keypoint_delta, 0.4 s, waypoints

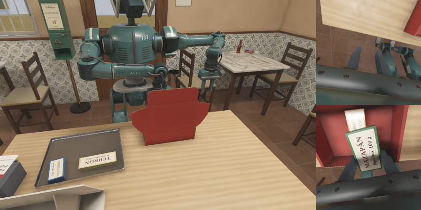R 12 491 727, 0 100 0, -94 0 -34, 55. L 281 455 884, 0 100 0, -98 -1 -20, 34. Base. Camera 1474, 1 54 84, 100 -1 0

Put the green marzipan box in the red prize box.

R585503521492500487510500511 L500500500500499500500499500 B500500500
